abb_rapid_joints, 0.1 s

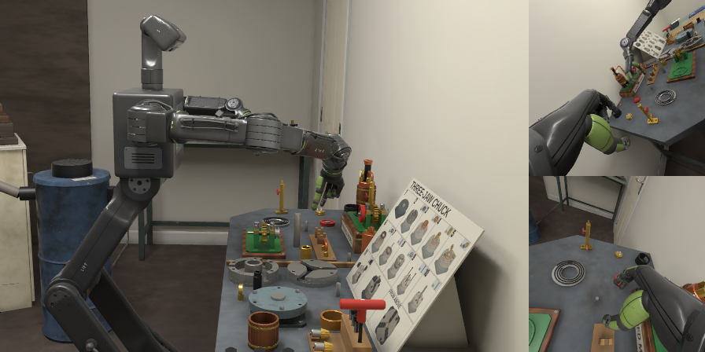R joints 90 21 -104 66 129 -55 -35, 530 -13 97, -28 4 -96, 33 94 -5, 62, tips 15 9 125, 24 87 126, 6 85 125, -10 40 66, -21 39 59. L joints 96 106 -97 121 133 -42 -54, 366 334 205, 27 -31 -91, -61 68 -41, 35, tips 15 -13 125, 15 -81 126, 6 -43 74, -10 -40 66, -21 -39 60. Torso joints 448. Base. Camera 305 -1729 546, 3 98 -21, 100 -3 3
T_ROB_R: MoveAbsJ [89.9,20.6,-104.1,65.8,128.6,-54.9,-34.6], vmax, fine, tool0;
T_ROB_R: g_MoveTo 62.0;
T_ROB_R: Set_thumb [15.4,9.4,124.6];
T_ROB_R: Set_index [23.7,87.4,125.7];
T_ROB_R: Set_middle [6.0,85.3,125.3];
T_ROB_R: Set_ring [-9.8,40.1,65.9];
T_ROB_R: Set_little [-21.3,38.8,59.1];
T_ROB_L: MoveAbsJ [95.8,106.5,-97.5,121.3,133.1,-42.1,-54.3], vmax, fine, tool0;
T_ROB_L: g_MoveTo 34.7;
T_ROB_L: Set_thumb [14.7,-12.7,124.8];
T_ROB_L: Set_index [15.1,-81.3,125.7];
T_ROB_L: Set_middle [6.3,-43.4,74.3];
T_ROB_L: Set_ring [-9.8,-40.3,66.0];
T_ROB_L: Set_little [-21.5,-39.3,59.7];
Set_torso [448.1];
Set_base [0.0,0.0,0.0];

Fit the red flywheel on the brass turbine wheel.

T_ROB_R: MoveAbsJ [91.5,14.2,-109.4,65.8,121.8,-42.6,-25.4], vmax, fine, tool0;
T_ROB_R: g_MoveTo 64.4;
T_ROB_R: Set_thumb [15.4,6.9,124.6];
T_ROB_R: Set_index [23.8,86.6,125.3];
T_ROB_R: Set_middle [6.0,86.2,124.9];
T_ROB_R: Set_ring [-9.9,40.1,66.6];
T_ROB_R: Set_little [-21.1,38.9,59.8];
T_ROB_L: MoveAbsJ [95.8,106.5,-97.3,121.3,133.0,-42.2,-54.1], vmax, fine, tool0;
T_ROB_L: g_MoveTo 34.3;
T_ROB_L: Set_thumb [14.7,-12.5,124.8];
T_ROB_L: Set_index [15.0,-81.1,125.7];
T_ROB_L: Set_middle [6.3,-43.4,74.4];
T_ROB_L: Set_ring [-9.8,-40.4,66.1];
T_ROB_L: Set_little [-21.3,-39.3,59.7];
Set_base [0.0,-0.2,0.0];
